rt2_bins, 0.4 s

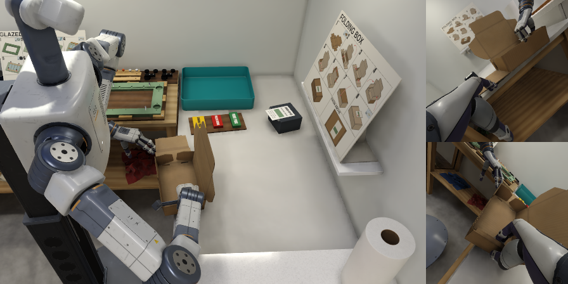R 343 -25 836, 1 9 -100, -4 100 9, 3, tips 14 33 123, 23 50 125, 6 51 124, -10 43 56, -22 41 51. L 186 276 827, 39 -12 -91, -87 28 -40, 96, tips 15 12 123, 23 -106 124, 6 -106 125, -10 -40 66, -21 -39 60. Base. Camera 328 -779 1854, 11 72 -68, 99 -15 1

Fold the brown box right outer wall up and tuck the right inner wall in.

0 125 128 127 110 127 103 254 128 128 128 128 128 128 128 128 128 128 128 128 128 128 128 160 121 130 132 140 128 0 127 128 128 128 128 128 128 127 128 128 128 128 128 128 128 128 128 128
